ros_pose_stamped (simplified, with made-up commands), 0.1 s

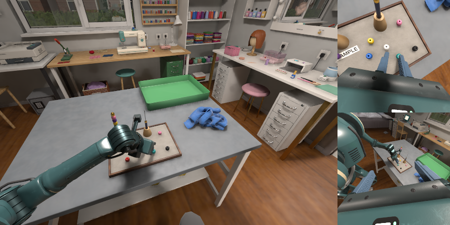R 295 -256 434, 21 90 -38, 93 -6 37, 110. L 476 152 56, 54 -13 -83, -23 -97 1, 27. Base. Camera 115 12 524, 79 11 -61, 14 -99 0
right_pose: {position: {x: 0.2946, y: -0.2559, z: 0.4336}, orientation: {x: -0.532, y: -0.638, z: -0.497, w: 0.251}}
right_gripper: {position: 0.1100}
left_pose: {position: {x: 0.4757, y: 0.1523, z: 0.0560}, orientation: {x: 0.950, y: -0.108, z: 0.291, w: 0.037}}
left_gripper: {position: 0.0270}
base: {forward: 0.0000, left: 0.0000, turn_left: 0.000}

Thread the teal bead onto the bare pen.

left_pose: {position: {x: 0.4776, y: 0.1466, z: 0.0580}, orientation: {x: 0.949, y: -0.117, z: 0.290, w: 0.039}}
